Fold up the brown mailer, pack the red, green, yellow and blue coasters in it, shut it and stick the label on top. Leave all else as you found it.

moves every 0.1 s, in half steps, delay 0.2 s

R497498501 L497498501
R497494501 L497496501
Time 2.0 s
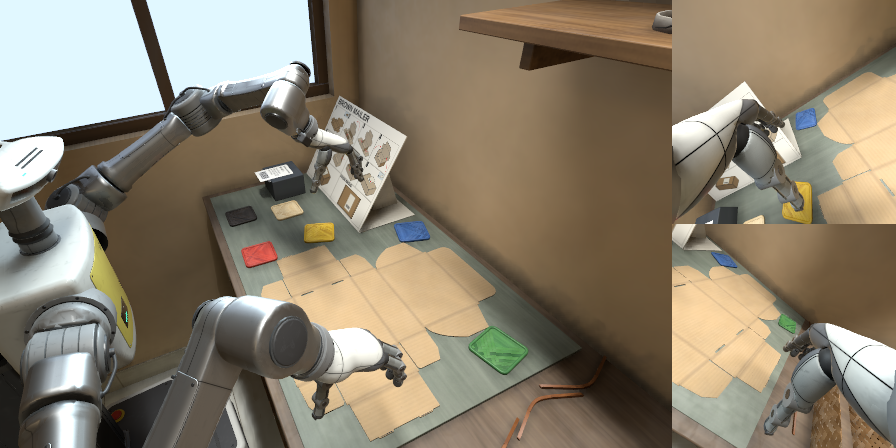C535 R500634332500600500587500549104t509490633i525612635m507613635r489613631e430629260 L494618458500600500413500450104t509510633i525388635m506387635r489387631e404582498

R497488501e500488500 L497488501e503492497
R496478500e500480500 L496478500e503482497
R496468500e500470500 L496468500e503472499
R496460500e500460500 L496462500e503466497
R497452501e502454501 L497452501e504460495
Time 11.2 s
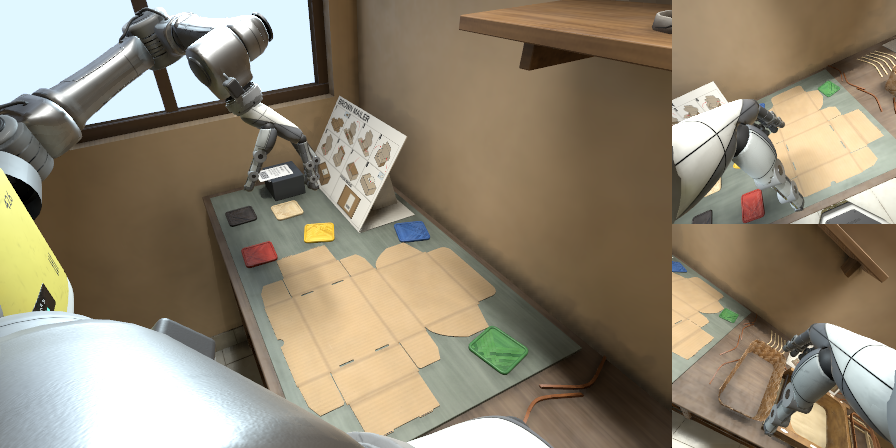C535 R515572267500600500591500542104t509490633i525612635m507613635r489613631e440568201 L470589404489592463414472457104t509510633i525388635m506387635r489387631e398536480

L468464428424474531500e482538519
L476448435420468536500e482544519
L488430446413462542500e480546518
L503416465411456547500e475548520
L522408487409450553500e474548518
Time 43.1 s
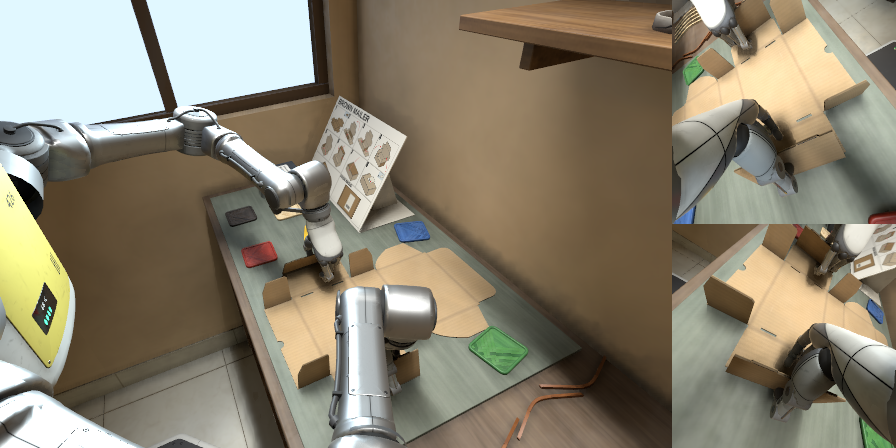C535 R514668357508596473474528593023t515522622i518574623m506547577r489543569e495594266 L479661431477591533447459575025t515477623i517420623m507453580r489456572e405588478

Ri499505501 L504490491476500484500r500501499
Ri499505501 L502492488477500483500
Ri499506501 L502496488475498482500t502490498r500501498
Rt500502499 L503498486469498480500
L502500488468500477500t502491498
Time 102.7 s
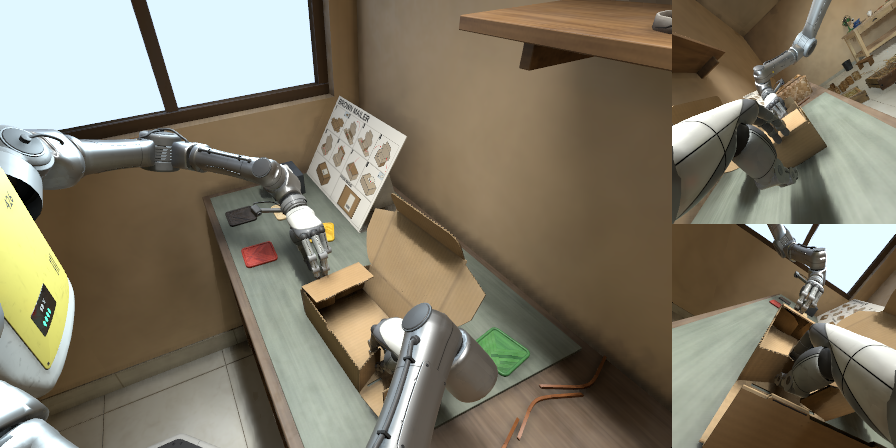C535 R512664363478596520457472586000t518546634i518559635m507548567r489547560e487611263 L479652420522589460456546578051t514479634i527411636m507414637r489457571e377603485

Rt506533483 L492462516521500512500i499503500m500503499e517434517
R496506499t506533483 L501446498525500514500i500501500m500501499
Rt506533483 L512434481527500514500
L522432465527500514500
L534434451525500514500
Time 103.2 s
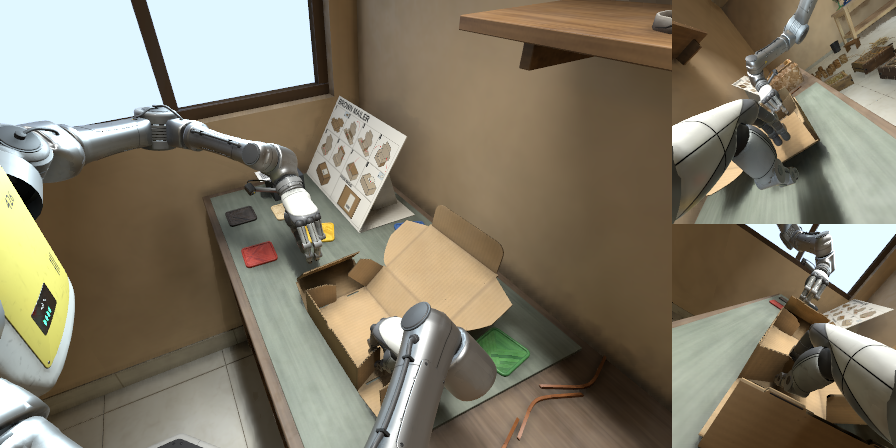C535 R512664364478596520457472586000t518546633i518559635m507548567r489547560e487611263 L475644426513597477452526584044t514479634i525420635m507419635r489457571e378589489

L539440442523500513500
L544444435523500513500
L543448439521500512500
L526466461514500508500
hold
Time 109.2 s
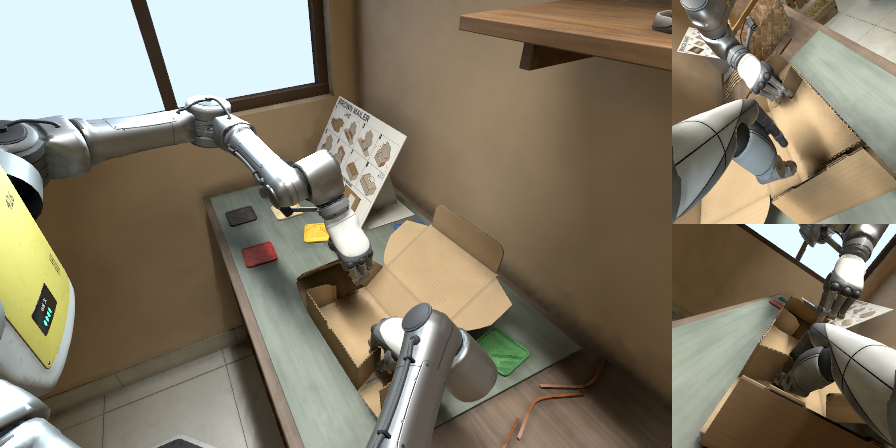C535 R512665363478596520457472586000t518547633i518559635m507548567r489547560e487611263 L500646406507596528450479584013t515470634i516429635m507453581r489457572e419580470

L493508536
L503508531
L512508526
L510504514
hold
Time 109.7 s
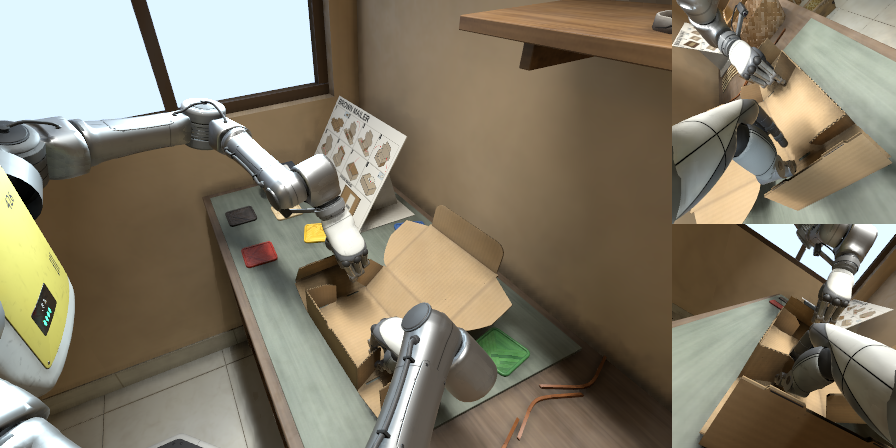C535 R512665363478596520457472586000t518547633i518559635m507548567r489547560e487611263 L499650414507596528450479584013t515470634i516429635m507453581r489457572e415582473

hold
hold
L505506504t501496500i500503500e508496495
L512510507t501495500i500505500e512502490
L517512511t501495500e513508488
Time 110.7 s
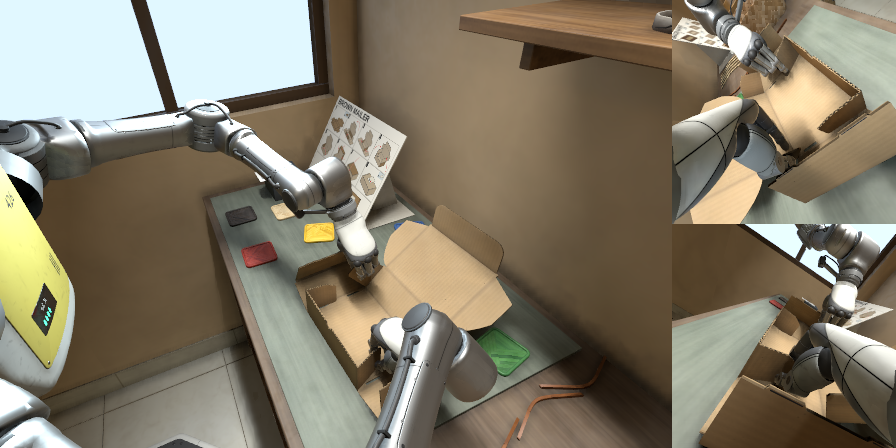C535 R512665363478596520457472586000t518547633i518559635m507548567r489547560e487611263 L504654418507596528451479584002t516463634i517436636m507453580r489457572e417582471

Lt501496500i500505500
Lt501495500i501505500
L489506496t500494498i501506498
L480514490t502481492i504518491m500500497r500500497
L475520488t504470485i506529484
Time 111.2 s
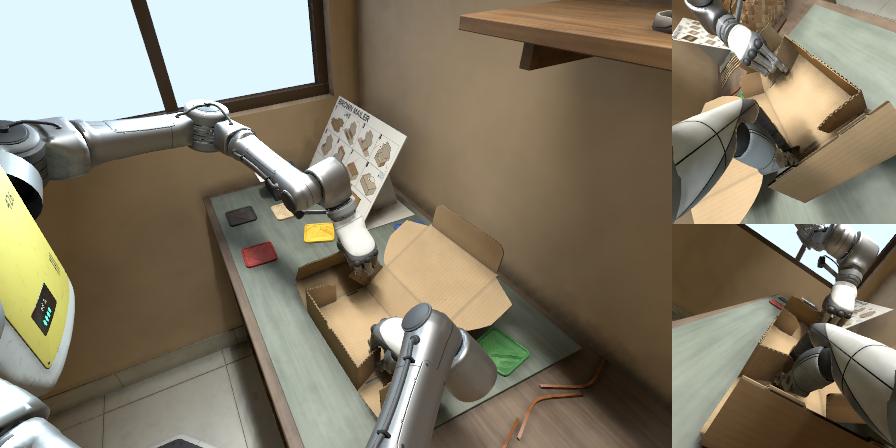C535 R512665363478596520457472586000t518547633i518559635m507548567r489547560e487611263 L504654418508596528450479584000t517459635i518442636m507453580r489457572e417583471

L476520489t504467483i505532481m500500496r500500497
L478520490t504468484m500500497r500500497
L478522490t504468484m500500497r500500497
L479524492t504468484i506531483m500500497r500500497
L483526494t504468484m500500497r500500497
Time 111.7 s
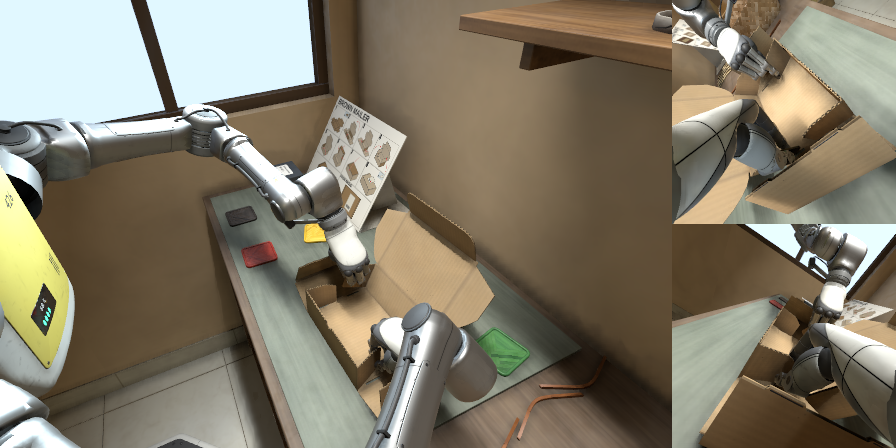C535 R512665363478596520457472586000t518547633i518559635m507548567r489547560e487611263 L499659415508596528450479584000t517457634i518443635m507453576r489456567e415586472

L486528492t504468484m500500497r500499497
L485528494t504468484m500500497r500499497
L491520496t504468483m500500497r500499497
Lt504467483i506530483m500500497r500499498
Ri505470484 L494510500t504467483i506529483m500499497
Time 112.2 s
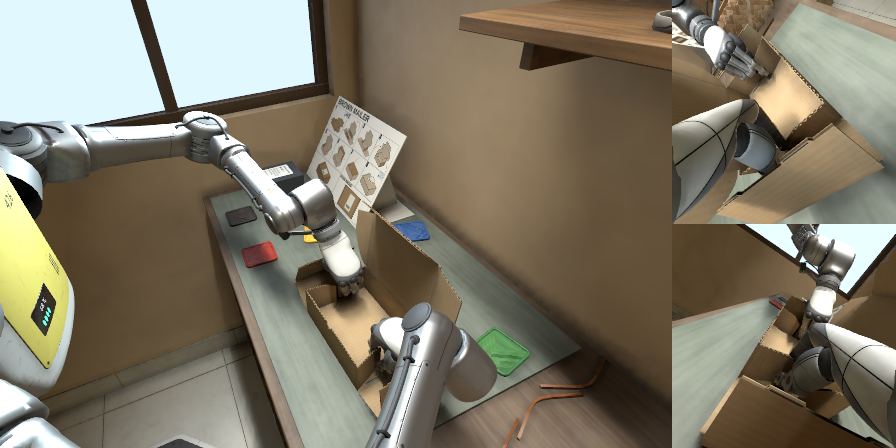C535 R512665363478596520457472586000t518547633i518559635m507548567r489547560e487611263 L496664413509595529450479584000t517457634i518444635m507452571r489456562e413590472

Lt504467483r500498499
Lt504467483
Lt504467483
R496502500 Lt504467483
R494494498501500498500 Lt504467483
R498486493501500496500 Lt504467484
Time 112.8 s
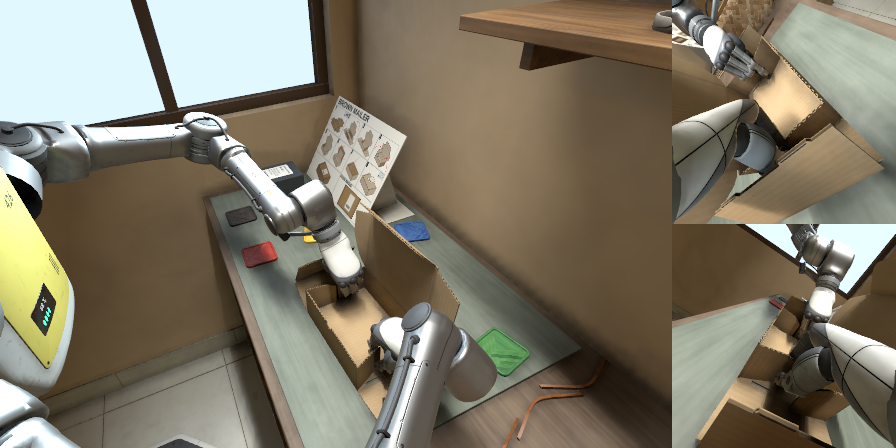C535 R512665364478596520457472586000t518547633i519560635m507548567r489547560e487611263 L496664413509595528450480584000t517457634i518445635m507451568r489453560e413591472

R508488486504500495500 Lt504467484
R516494480504500495500 Lt505467483i506529484
R518498475502502494500 Lt505466483
R515502478e501494492 Lt505466483
R511512489501500498500e501500503 Lt505467483
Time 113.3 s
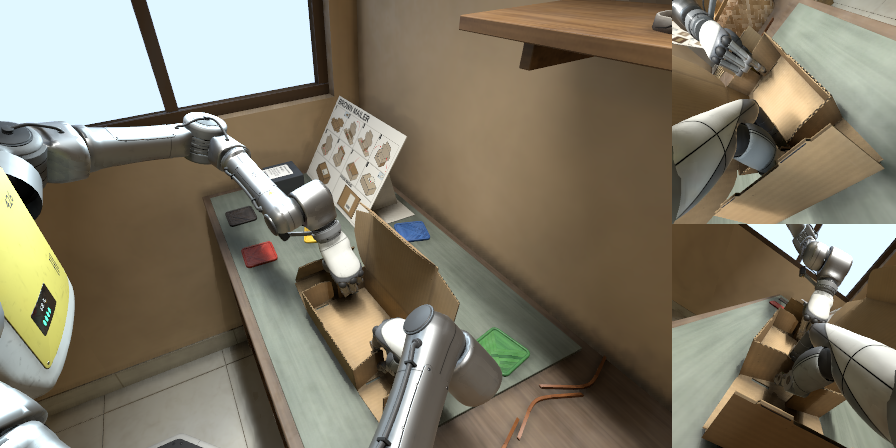C535 R514662361481596522456472585000t518547633i519559635m507548567r489547560e486610261 L496664413509595528450480584000t517457634i518445635m507451568r489453560e413591472

R507518498e501508513 Lt505467483
R502514501e500508511 Lt505467483
Re501504509 Lt505467483
Lt505467483
Lt505467483
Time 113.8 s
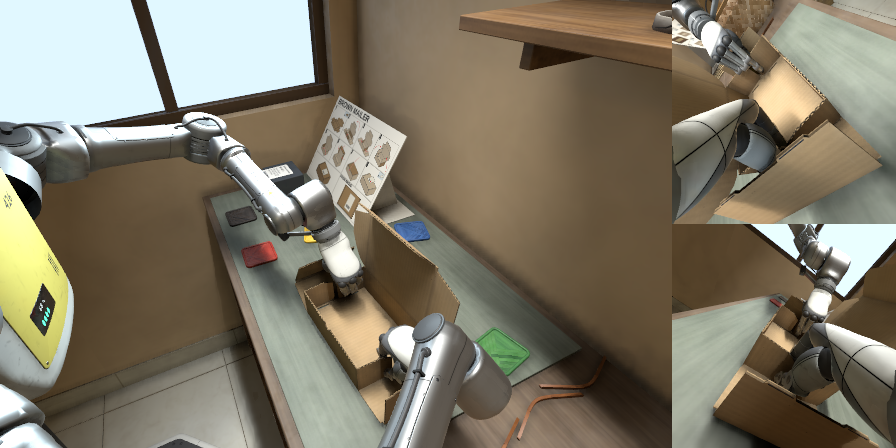C535 R516664358483596523456472585000t518548633i518560635m507548567r489547560e486609259 L496664413509595528450480584000t517457634i518444635m507451568r489453560e413591472

Lt503479491i504518491
R500512500 L496506500t500496499i500503499
R500514500 L496504500t500501500i500499500
L496502499
L498500499t500500499i500499500
Rt503530484i506467482 L498498499
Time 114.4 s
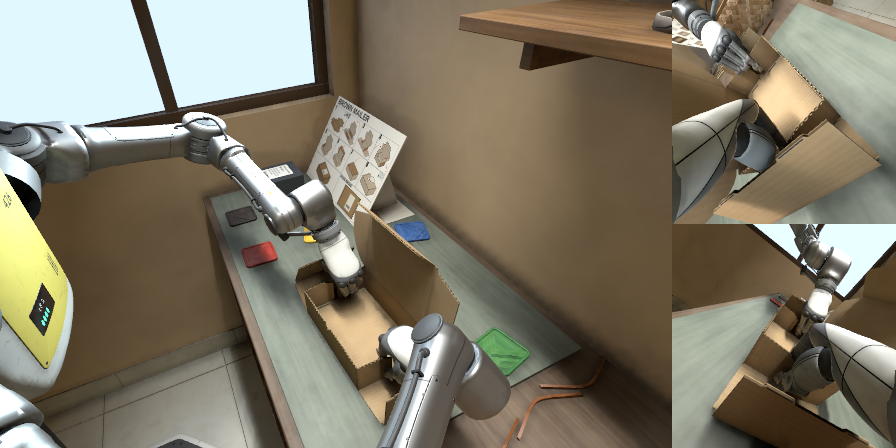C535 R516664358483596523455472585000t518548633i518560635m507548567r489547560e486609259 L496664413508596528450479584000t517459634i518443635m507451568r489453560e413591472

Rt503530484 L498488499t500503500i500496500
Rt503530484 L500472500t499507500i499491500m500499503r500502504
Rt503530484 L499456502t498510500i498488500m500501507r500501505
Rt503530484 L499446502t499506500i499492500m500501505r500501506
Rt503530484 L500444500m500502507r500501506
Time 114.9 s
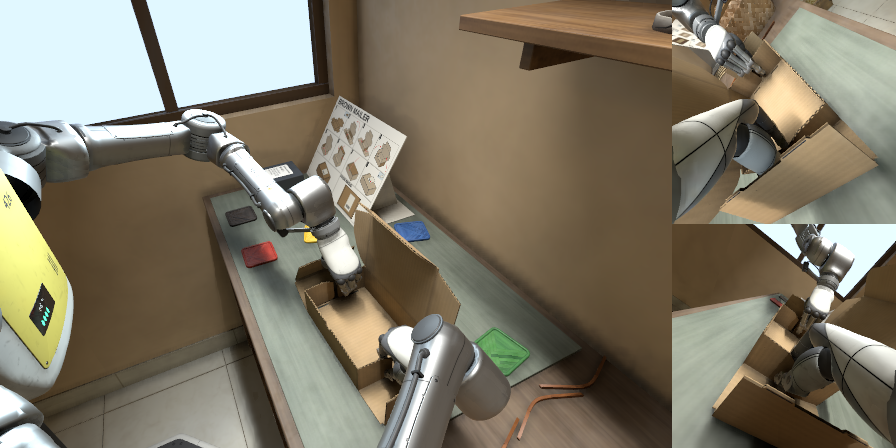C535 R516664358484596523455472585000t518548633i518560635m507548567r489547559e486609259 L496661413508596528450479584004t516464634i517437635m507451570r489454562e413589472

Rt503530484 L500442500m500500504r500501505
Rt503530484 L496440499m500500502r500502504
Rt503530484 L494436500m500500502e502456507
Rt503530484 L487436506e493452512
Rt503530484 L477434515m500500502
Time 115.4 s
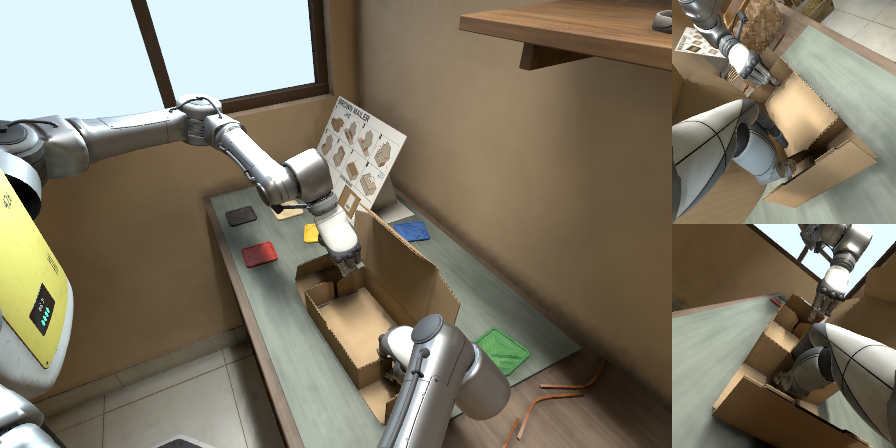C535 R516664358484596523455472585000t518548633i518560635m507548567r489547559e486609259 L495645413508596528450479584011t515469634i517431635m507452577r489456570e413580475

Rt503530484 L476442517m500500502
Rt503530484 L485468511
Rt503530484
Rt503530484 L500500500
Rt503530484
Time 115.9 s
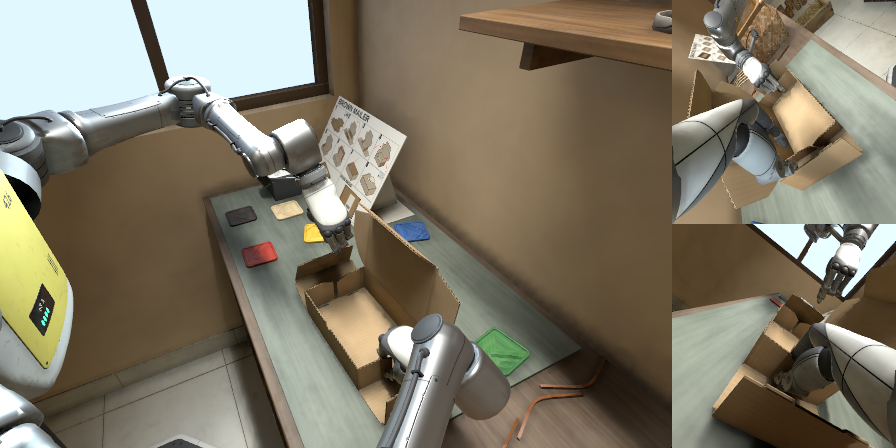C535 R516664358484596523455472585000t518548633i518560635m507548567r489547559e486609259 L491632415508596528450479584011t515469634i517431635m507453580r489457571e409570479

Rt503530484
Rt503530484 L500500500
Rt503530484 L502500501
Rt503530484
Rt503530484
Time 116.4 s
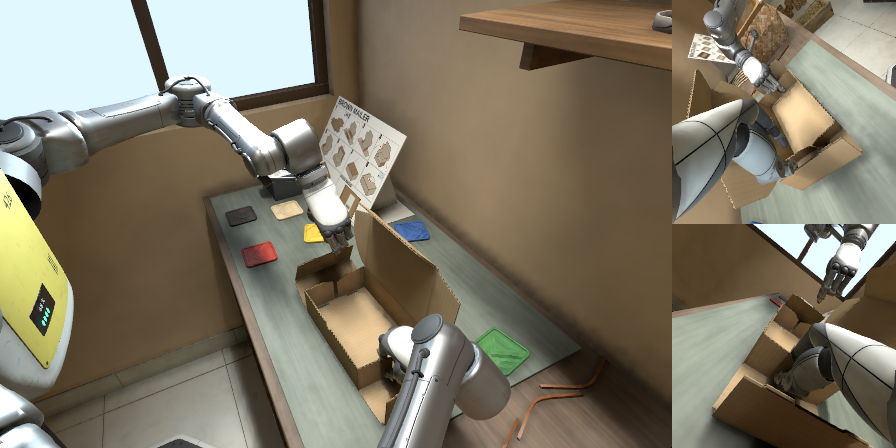C535 R516664358484596523455472585000t518548633i518560635m507548567r489547559e486609259 L491632415508596528450479584011t515469634i517431635m507453580r489457571e409570479

Rt503530484
Rt503530484
Rt503530484
Rt503530484 Lt499503501i500495502m499500503
Rt503530484 Lt498514503i500486503m499499517
Rt503530484 Lt495527502i502471502m498480541
Rt503530484 Lt495531499i505469499m499447549
Rt503530484 Lt496528496i508473497m500439535
Rt503530484 Li507485497m502461513
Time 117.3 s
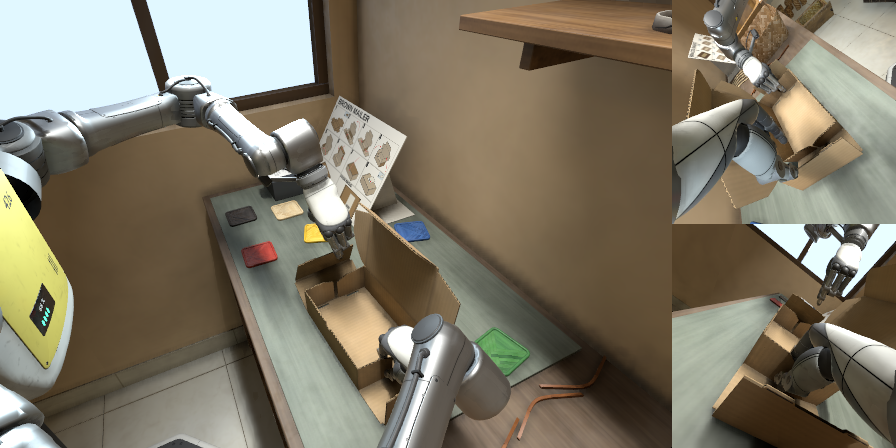C535 R516664358484596523455472585000t518548633i518560635m507548567r489547559e486609259 L491632415508596528450479584033t513482637i517415638m506451600r489457571e409570479

Rt503530484 Lm502479501
Rt503530484 L500500500m501492500
Rt506529484i506468482 Lt500501500
Rt503530484 Lt501496501i500497499m500502500
Rt503530484 L493502506488502498500t501492501i500500499m500506500
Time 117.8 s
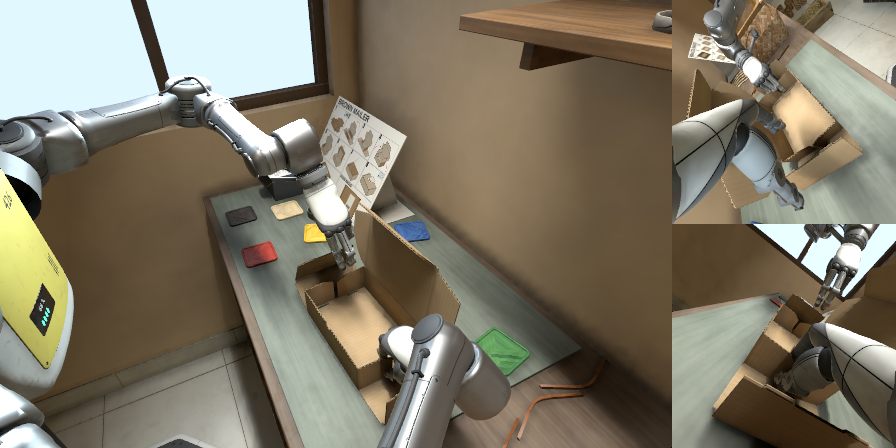C535 R516664358484596523455472585000t518548633i518560635m507548567r489547559e486609259 L491632415508596528450479584103t509510633i525391636m507389635r489457571e409570479

Rt503530484 L484504515475502497500t502489501i500504499m500509500
Rt503530484 L478504524467502496500t502489500i500507499m500510500
Rt503530484 L478504524465502495500t502490500m500511500
Rt503530484 L479504522466502493500t502490500i500506499m500511500
Rt503530484 L480504520466502493500t502490500i500507500m500511500
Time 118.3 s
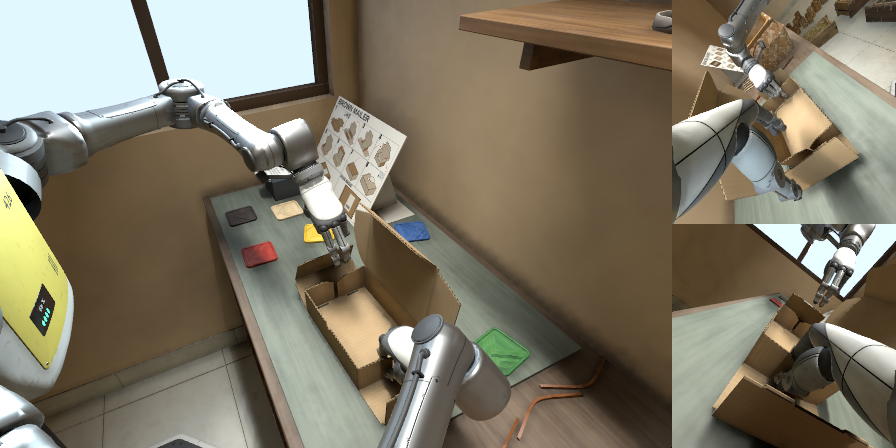C535 R516664358484596523455472585000t518548633i518560635m507548567r489547559e486609259 L488633417510599514451493587086t511499634i525397636m507397635r489457571e402573483

Rt503530484 L481504521465502495500t502489500i500510500m500511500
Rt503530484 L481506521467502496500t502490500i500511500m500511500
Rt503530484 L481508521468502494500t500497500i500511500m500505500
Rt503530484 L482512519470502495500t500498500i500506500m500505500
Rt503530484 L485516516472502494500t500498500i500505500
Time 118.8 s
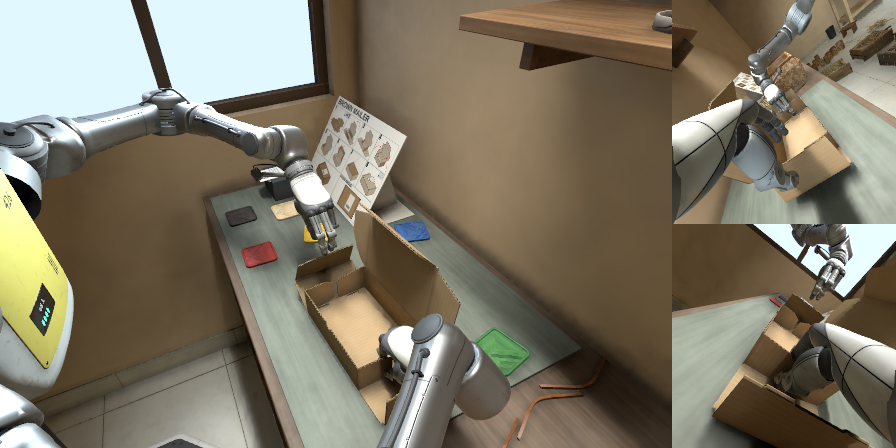C535 R516664358484596523455472585000t518548633i518560635m507548567r489547559e486609259 L483634422516597483453522586055t513483634i525410635m507414635r489457571e387580488

Rt503530484 L489522511477502493500t500501500i500501500m500501500
Rt503530484 L492530510481502493500t501490499i500506500m500505499r500499499e481548493
Rt503530484 L495534509482500491500t500499500i501502500m500501500r500500501e485548490
Rt503530484 L497534507482500491500t500493499i500503499m500504499r500499500e483554487
Rt503530484 L495534507484500492500t499503500i500499500m500498500r500500501
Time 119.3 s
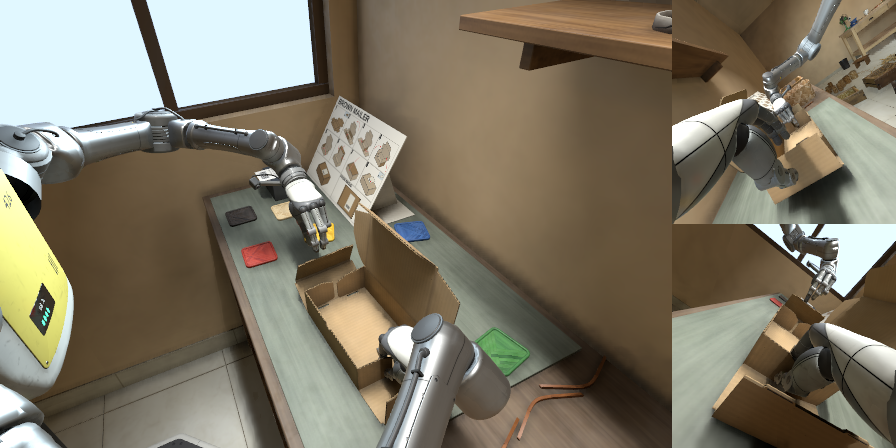C535 R516664358484596523455472585000t518548633i518560635m507548567r489547559e486609259 L480639425521590461457544579045t514480634i525418635m507419635r489457571e378592488

Rt503530484 L495536507484500492500
Rt503530484 L497534507484500492500
Rt503530484 L496524505489500496500
Rt503530484 L497510501496500499500
Rt503530484
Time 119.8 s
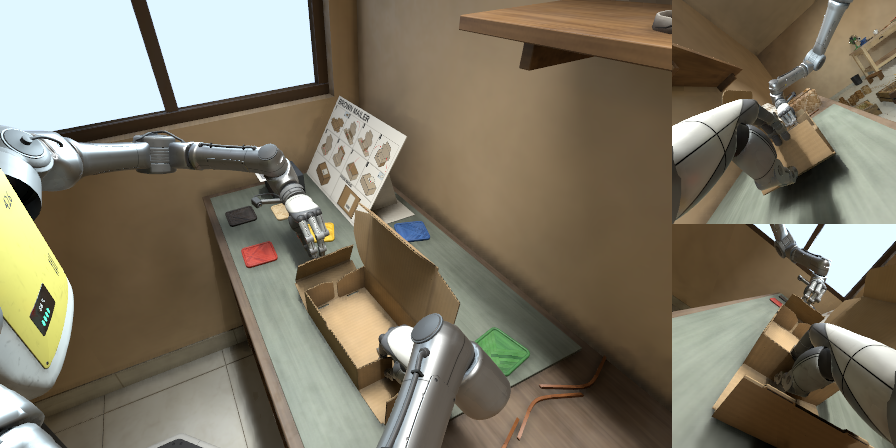C535 R516664358484596523455472585000t518548633i518560635m507548567r489547559e486610259 L479647427529580448462560570043t514479634i525419635m507420635r489456571e374607484

Rt503530484
Rt503530484
Rt503530484
Rt503530484 L503498499
Rt503530484
Rt503530484
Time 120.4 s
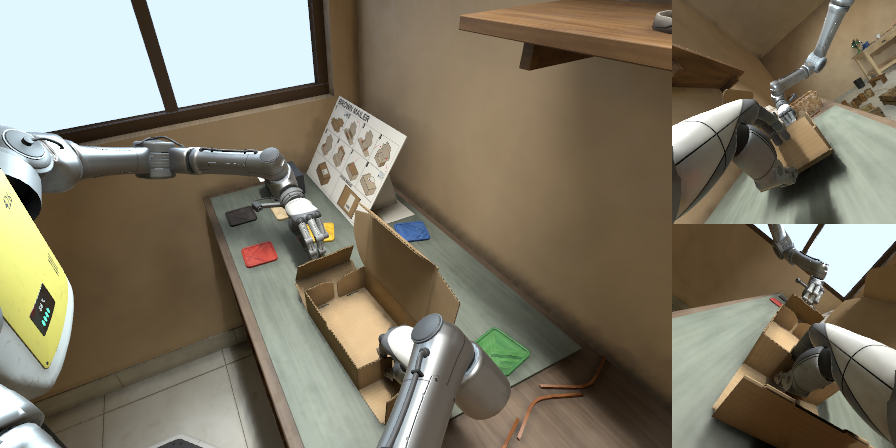C535 R516664358484596523455472585000t518548633i518560635m507548567r489547559e486610259 L479649427529579446462561569043t514479634i525419635m507420635r489456571e373608484

Rt503530484
Rt503530484
Rt503530484
Rt503530484 L502508494496500499500
Rt503530484 L507528488486500492500
Rt503530484 L515540478483500489500
Rt503530484 L518532469488500493500
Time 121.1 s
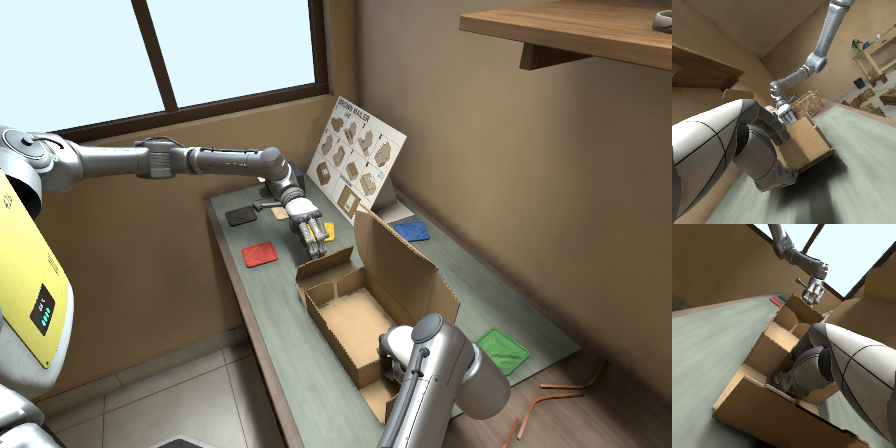C535 R516664358484596523455472585000t518548633i518560635m507548567r489547559e486610259 L479649426530578445462562569043t514479634i525419635m507420635r489456571e373609483

Rt503530484 L521510463e525516484
Rt503530484 L518490464504500501500e525486501
Rt503530484 L516480470510500506500m500500501
Rt503530484 L515480472516500508500
Rt503530484 L516484470518500509500
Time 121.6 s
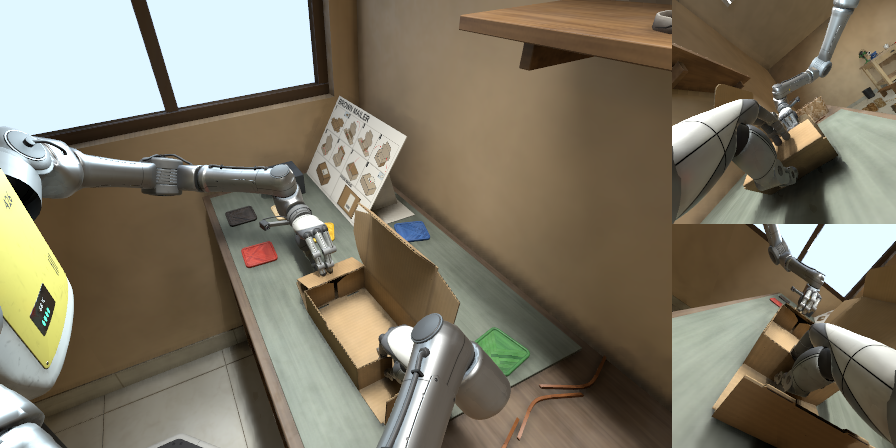C535 R516664358484596523455472585000t518548633i518560635m507548567r489547559e486609259 L484654418533572439465569564043t514479634i525419635m507420635r489456572e378617478

Rt503530484 L519488467520500510500
Rt503530484 L520494465520500510500t500499501
Rt503530484 L519502462520500510500
Rt503530484 L517506468518500509500
Rt503530484
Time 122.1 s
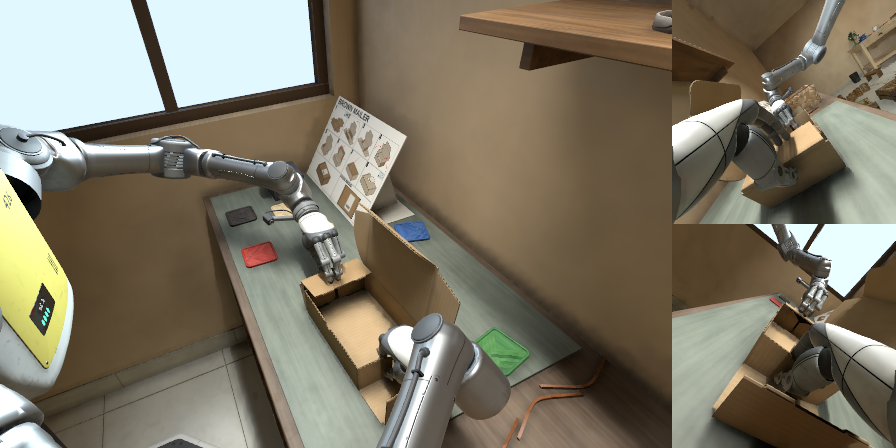C535 R516664358484596523455472585000t518548633i518560635m507548567r489547559e486609259 L488651411526584452460555574045t514480634i525419635m507419636r489456572e387606481

Rt503530484 L502500494504498501500t500498500
Rt503530484 Lt500498499
Rt503530484 Lt500498499
Rt503530484 L501502498504500501500i500503500m500504500e511488500
Rt503530484 L502506494514500508500t500499500i500505500m500506500
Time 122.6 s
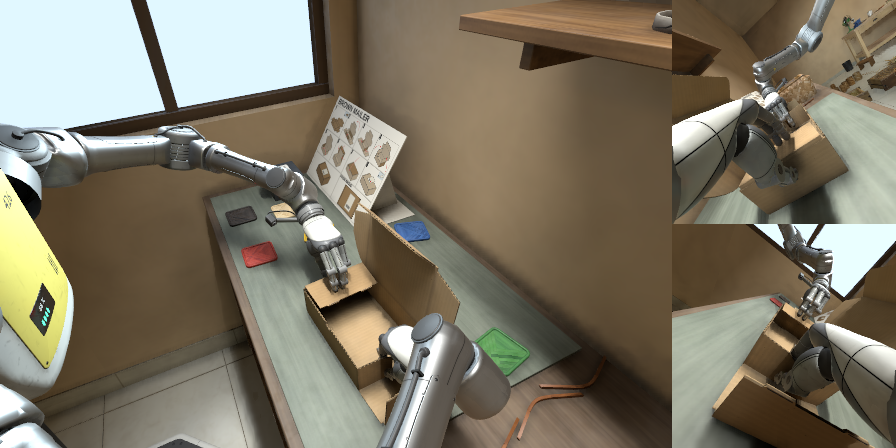C535 R516664358484596523455472585000t518548633i518560635m507548567r489547559e486609259 L490652407522589459457546578044t514480635i525419635m507419636r489456572e392600481

R501512498t503530484 L503508493525500514500i500505500
R501506498t503530484 L503508493530500516500i500505500m500499499
R501504498t503530484 L501508496530500516500i500505500
Rt503530484 L499508497528500515500i500505500
Rt503530484 L498508499528500515500t501492499i500503499m500505499r500500499e548454482
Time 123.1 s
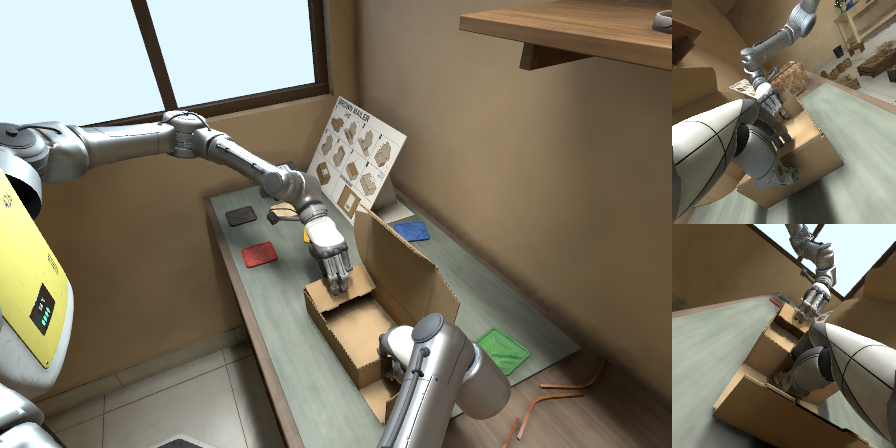C535 R516664358483596523455472585000t518548633i518560635m507548567r489547560e486609259 L490654406514595473454530584039t514480634i525425635m507424635r489456572e400590481

Rt503530484 L498506499530500516500t501492499r500500498
R498502499t503530484 L497506501530500516500t500492499m500506499r500500497
Rt503530484 L497504501528500515500t500496499i499504499
Rt503530484 L497504501527500514500t500497500i500503500
Rt503530484 L497506501525500512500t500498500i500504500m500504500
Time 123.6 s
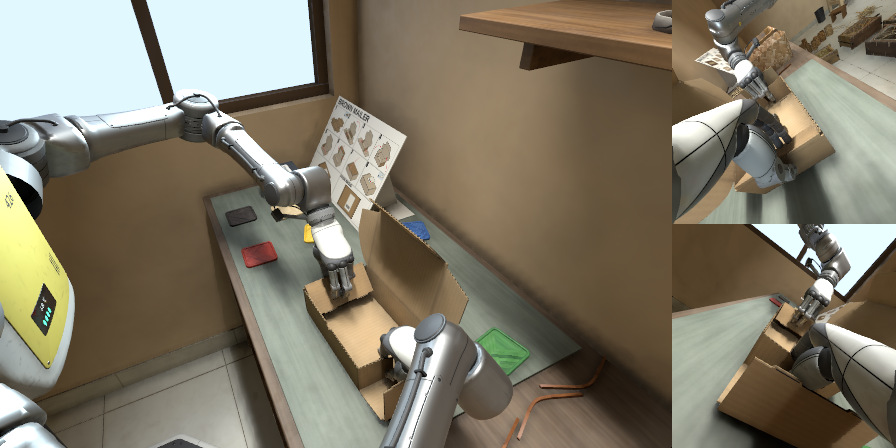C535 R517664358482596522456472585000t518548633i518560635m507548567r489547560e486609260 L490656407500600499452501588031t515473634i526427635m507425635r489456570e411578477

Rt503530484 L498508499525500512500t500498500r500500499
Rt503530484 L499510497523500513500t500497500i500505500m500504500
Rt503530484 L498512499519500512500t500497499i499504499
Rt503530484 L497512501516500508500t500498500
Rt503530484 L497510503t499499500
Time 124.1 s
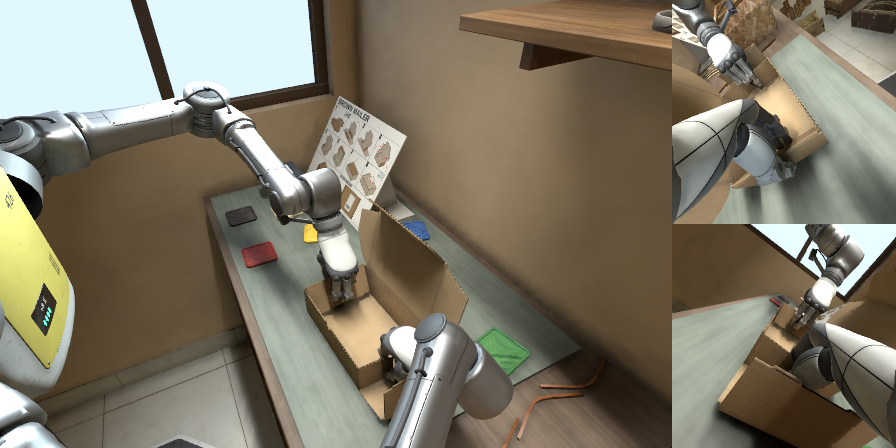C535 R517664358482596522456472585000t518548633i518560635m507548567r489547560e486609260 L490658408488597522453475585024t515469633i526430635m507428634r489456568e421572470

Rt503530484 Lt499498500
Rt503530484 Lt500498499i500501500
R497498501500500500500t503530484 L497498501t500498499
Rt503530484 Lt499499499
Rt503530484 L497500501t499499500
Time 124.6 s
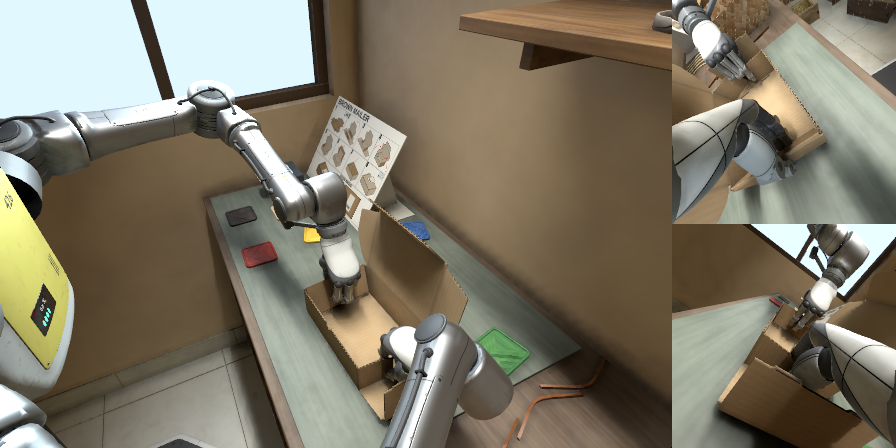C535 R517664358482596522456472585000t518548633i518560635m507548567r489547560e486609260 L490659407484595528454468583022t515469633i525432634m507430634r489456568e424572467

Rt503530484
Rt503530484 Lt500498500
R497502501t503530484 L497504503
R495504502499500497500t503530484 L493510506502500501500t500498499
R493506502t503530484 L493514506504500501500t500498499
Rt503530484 L494518504t500499500
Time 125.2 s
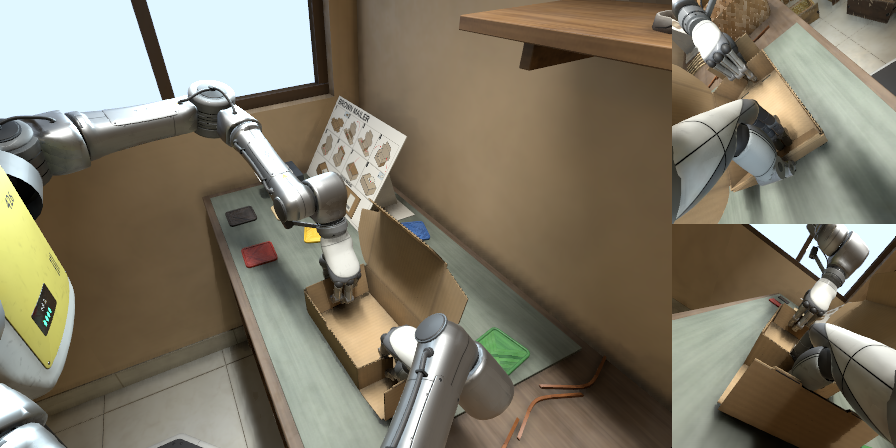C535 R517664358482596523456472585000t518548633i518560635m507548567r489547560e486609260 L490658407484595528454468583022t515469633i525432634m507430635r489456568e424571467

Rt503530484 L494520504t499499500
R495504502498498499500t503530484i506467482 L494520504
Rt503530484 L493514506493502495500
Rt503530484 L492506510481502488500t500499500
Rt503530484 L491498512470500484500
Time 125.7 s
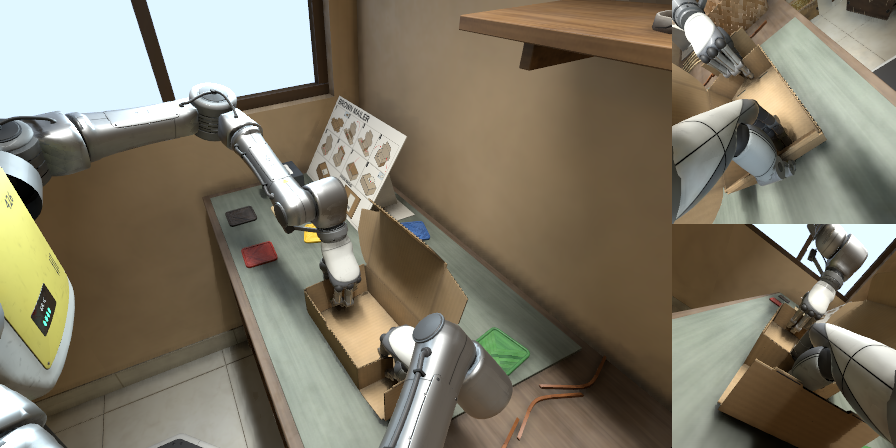C535 R517664358483596522456472585000t518548633i518560635m507548567r489547560e486609260 L490661408484594530454466582022t515469633i525432634m507430634r489456568e425573466

Rt503530484 L491496512466500483500t499499500
Rt503530484 L491494512467500481500t499499500
Rt503530484 L492494510467500481500t500497499i500504499m500504499
Rt503530484 L494496510472500485500t500495499i500505499
Rt503530484 L495500507484498492500t500492498i500506499
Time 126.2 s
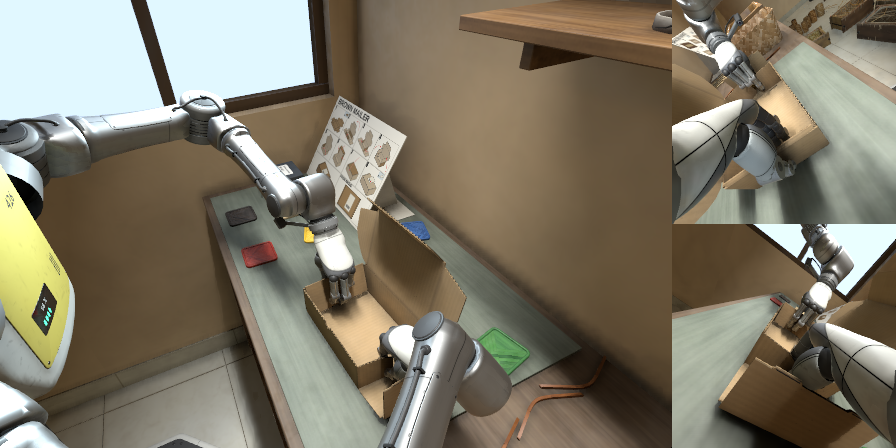C535 R517664358483596522455473585000t518548633i518560635m507548567r489547560e487609260 L489661408497600507452493588023t515469634i525431635m507430635r489456568e413579475

R496504499t503530484 Lt501490498r500500499
Rt503530484 L497502503t501489497i499506499m500504499
Rt503530484 Lt501487497
Rt503530484 Lt501487497i499507499m499505499
Rt503530484 Lt501486497i499508498m499505499r500501500
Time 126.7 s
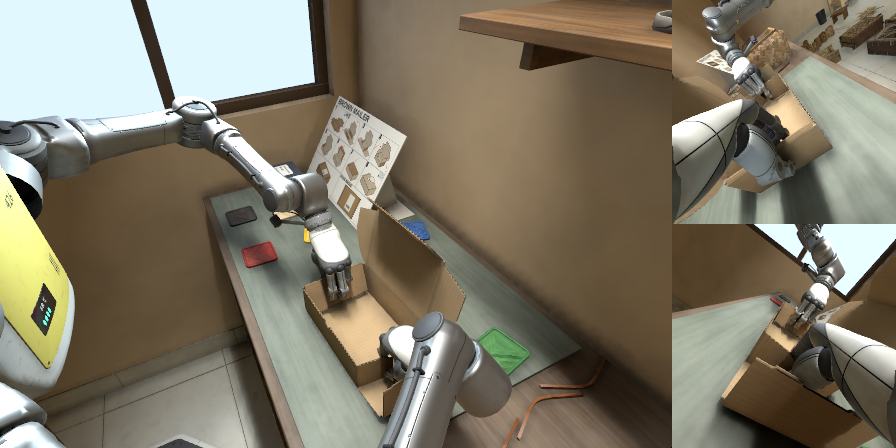C535 R517664358483596522456473585000t518548633i518560635m507548567r489547560e486609260 L489660409504600495452506588020t515469634i526433635m507432634r489455566e407583478

Rt503530484 Lt501485496i499509497m499506498r500501499
Rt503530484 Lt502483495i498510497m500507498
Rt503530484 Lt502482494i498510497m500508497r500500499
Rt503530484 Lt502481494i498510497
Rt503530484 Lt502480494i498511497
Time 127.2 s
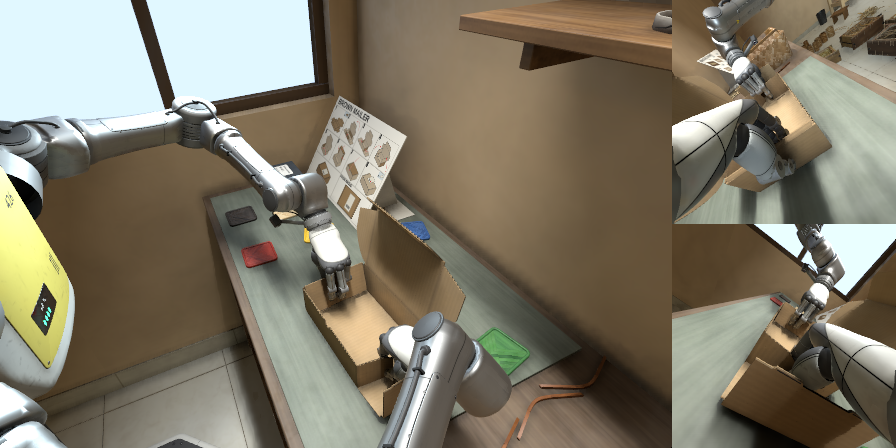C535 R517664358483596522456473585000t518548633i518560635m507548567r489547560e486609260 L489660409504600495452507587017t516467634i526434635m506434635r489455565e407583479

Rt503530484 Lt502479493i498511496m499508496
Rt503530484 L497500501496500500500t501485496i499508498m500506498
Rt503530484 L497502507485500501500t500496499i500502499m500502499
Rt503530484 L496506511477498500500t500501500i500499500m500499500e481528505
Rt503530484 L496512511481498499500e484528502
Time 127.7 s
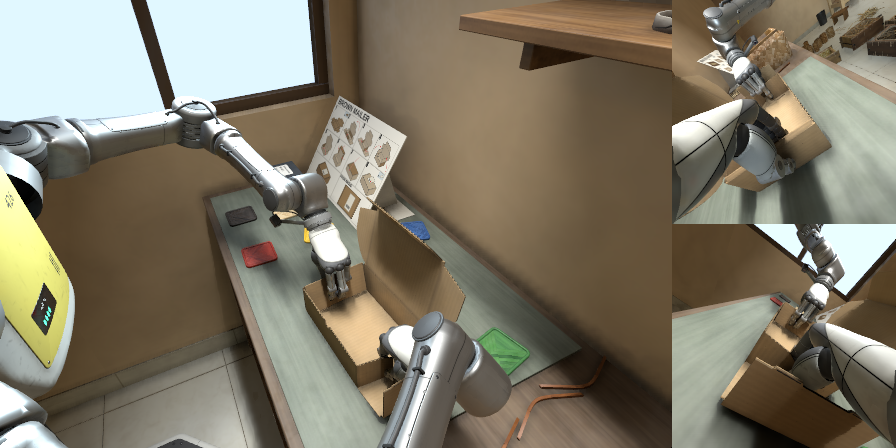C535 R517664358483596522456473585000t518548633i518560635m507548567r489547560e486609260 L489660409504600494452507587016t516467633i525435636m507435635r489455564e407583479

Rt503530484 L496520509t500501500i500500499m500500499e494522498
Rt503530484 L496526509i500500499m500500499r500501501
Rt503530484 L495528509t500502500i500497500m500497500
Rt503530484 L495530509t500503499i500496500m500496500r500502503
Rt503530484 L494532510
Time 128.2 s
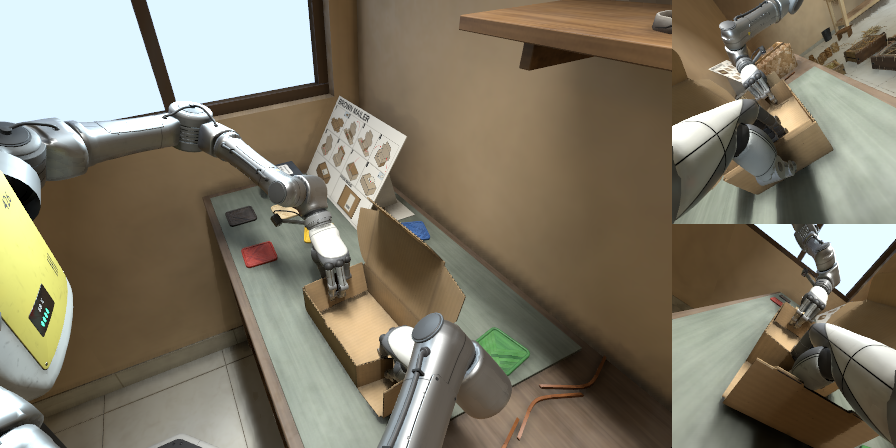C535 R516664358483596522456473585000t518548633i518560635m507548567r489547560e486609260 L489660409505599484453517587022t515470634i526432635m507432635r489453562e404586479

Rt503530484 L494532510i499498500m500498500r500502505
Rt503530484 Lr500503505
Rt503530484 Lt500499500r500503506
Rt503530484 Lt500498501i500501500
Rt503530484 Lt500497501m500501500r500502506
